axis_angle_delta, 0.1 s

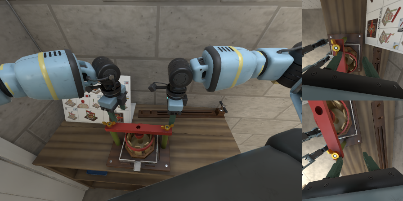R 414 -188 222, -1 1 -100, 94 -35 -1, 62. L 488 27 223, -1 1 -100, 82 -57 -1, 62. Base. Head -16 45. Camera 146 -23 618, 68 -19 -71, -27 -96 0

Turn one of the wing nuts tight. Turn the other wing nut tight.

right position: -2.5 0.4 0.0; rotation: -0.79 0.18 0.59 0.3; gripper: 6.2
left position: -2.4 0.9 0.0; rotation: -0.64 0.20 0.74 0.2; gripper: 6.2
base: 0.0 0.0 0.0
